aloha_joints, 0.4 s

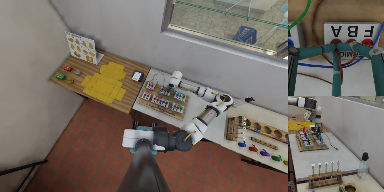R joints 88 54 -106 115 80 -74 20, 523 -245 83, 0 0 -100, 74 67 0, 4, tips 0 -8 200, 8 4 200, -6 6 200. Torso joints 412. Base. Camera 42 -4 1109, 36 3 -93, 8 -100 0
[1.538, 0.942, -1.856, 2.001, 1.400, -1.296, 0.353, 0.02, 0.000, -0.008, 0.200, 0.008, 0.004, 0.200, -0.006, 0.006, 0.200, 0.412, 0.000, 0.000, 0.000]

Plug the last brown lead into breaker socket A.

[1.537, 0.941, -1.858, 2.001, 1.398, -1.295, 0.355, 0.07, 0.000, -0.012, 0.198, 0.012, 0.006, 0.199, -0.011, 0.008, 0.199, 0.412, 0.000, 0.000, 0.000]
